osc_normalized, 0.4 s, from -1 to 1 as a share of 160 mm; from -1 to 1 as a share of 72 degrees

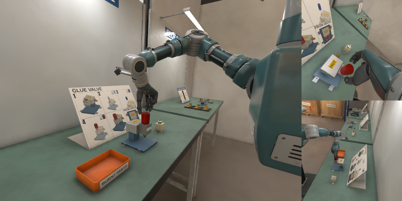R 501 -100 182, 0 1 -100, 2 -100 -1, 54, tips 15 12 125, 24 80 126, 6 82 125, -10 40 66, -22 39 59. Base. Camera 157 412 339, 51 -84 -18, -85 -53 5

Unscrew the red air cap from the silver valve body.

[-0.002, -0.003, -0.116, 0.000, 0.000, 0.000, -0.02, 0.000, 0.019, 0.000, 0.000, -0.011, 0.000, 0.000, -0.001, 0.000, -0.002, 0.000, 0.006, 0.000, 0.000, 0.000, 0.000, 0.000, 0.000]
